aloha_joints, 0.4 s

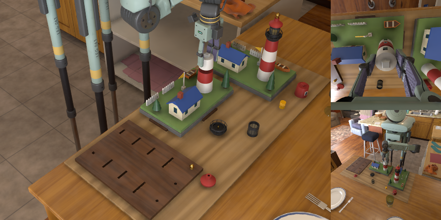R joints -77 104 62 136 60 99 119, 512 24 172, 0 0 -100, 7 100 0, 47. Torso joints 586. Base. Camera 1171 -940 996, -49 55 -68, 75 66 0
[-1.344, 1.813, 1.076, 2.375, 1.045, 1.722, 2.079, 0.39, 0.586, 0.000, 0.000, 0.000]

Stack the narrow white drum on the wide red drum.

[-1.345, 1.800, 1.100, 2.391, 1.070, 1.710, 2.075, 0.35, 0.586, 0.000, 0.000, 0.000]
